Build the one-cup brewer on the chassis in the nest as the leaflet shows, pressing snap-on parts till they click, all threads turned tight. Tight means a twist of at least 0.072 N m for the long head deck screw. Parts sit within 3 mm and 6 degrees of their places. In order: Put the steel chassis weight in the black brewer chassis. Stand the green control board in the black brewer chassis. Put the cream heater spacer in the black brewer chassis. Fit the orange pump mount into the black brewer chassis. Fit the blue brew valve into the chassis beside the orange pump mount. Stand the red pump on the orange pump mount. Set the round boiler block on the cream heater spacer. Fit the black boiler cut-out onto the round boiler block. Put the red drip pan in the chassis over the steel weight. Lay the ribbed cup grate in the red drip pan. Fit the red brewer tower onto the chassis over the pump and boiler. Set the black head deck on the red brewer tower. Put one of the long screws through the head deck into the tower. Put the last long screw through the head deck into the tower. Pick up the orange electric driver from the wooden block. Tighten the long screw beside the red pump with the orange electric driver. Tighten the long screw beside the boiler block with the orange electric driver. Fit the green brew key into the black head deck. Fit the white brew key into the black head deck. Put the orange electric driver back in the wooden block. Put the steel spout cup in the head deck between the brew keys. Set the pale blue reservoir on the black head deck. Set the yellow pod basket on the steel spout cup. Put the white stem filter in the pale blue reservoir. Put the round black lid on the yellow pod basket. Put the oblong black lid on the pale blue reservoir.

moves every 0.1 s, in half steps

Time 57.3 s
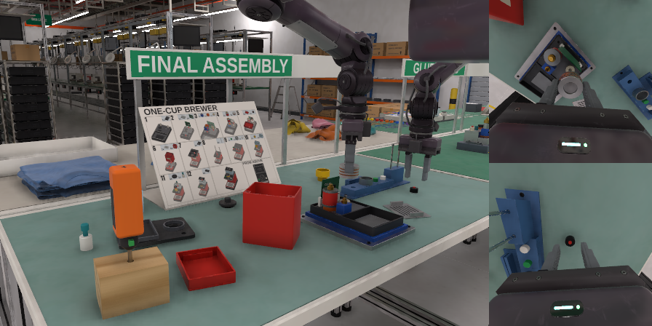C513 R635574551500600500573500432041e686451537 L567553496500600500522500598047e510455461

L499498497
hold
hold
R502498497
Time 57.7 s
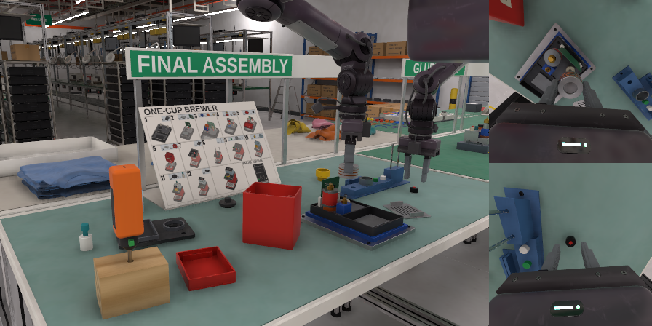C513 R634575551500600500574500432041e685452538 L567554496499600500522500598047e510454461

hold
L499498494
L497498493
L498498496
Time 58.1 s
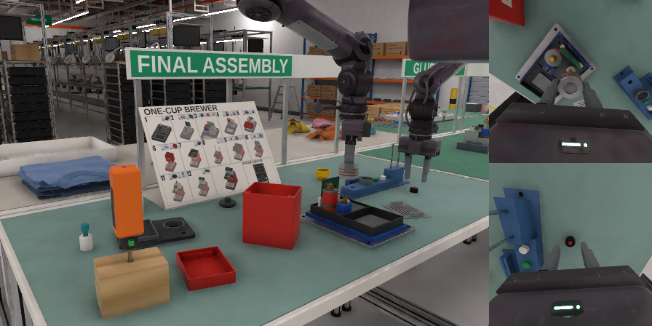C513 R634575551500600500574500432041e686451538 L567553496499600500522500598047e510454461

hold
R499498497
hold
R499512497 L498498496
R498536499 L494500499501500498500
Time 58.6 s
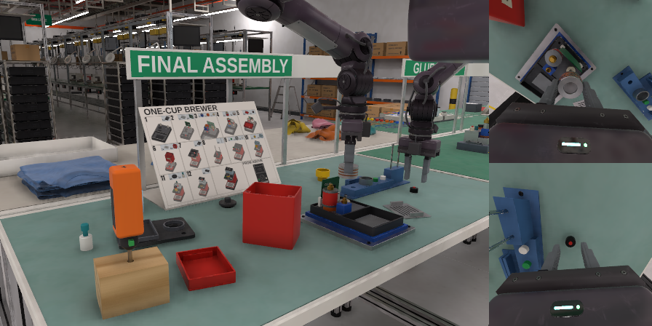C513 R634576551500600500574500432041e685452538 L567553496499600500522500598047e510454461

R498544499501498498500 L494510501496500502500
R498532496 L499524502491500511500
R499516497 L504534500490500512500
L507536497
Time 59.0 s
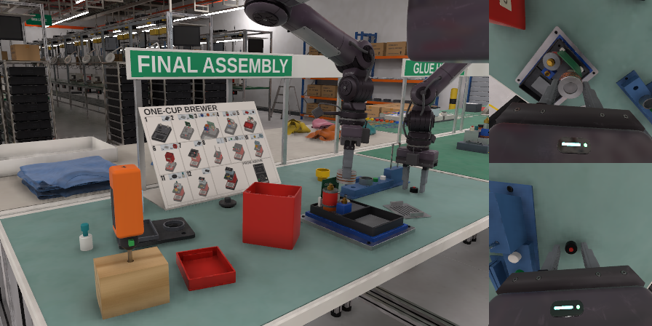C513 R634583551501600500574499433041e680456540 L566559497494600495522507597047e516457464

L502534497
L499528494
L498520496
L499514497
